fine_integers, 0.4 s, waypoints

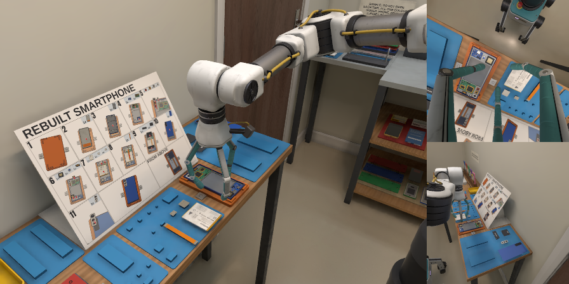R 479 -36 59, -4 -7 -100, 12 99 -7, 69, tips 0 -41 200, 35 20 200, -35 20 200. Base. Camera 149 524 612, 44 -72 -54, -85 -53 1
47912,-3618,5945,-1891,-30965,1059,6890,0,-4126,19957,3501,2008,19984,-3545,2047,19955,0,0,0

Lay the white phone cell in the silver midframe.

47908,561,4634,-756,-31438,-15,9403,0,-5345,19955,4650,2670,19981,-4585,2696,19951,-1,-8,1
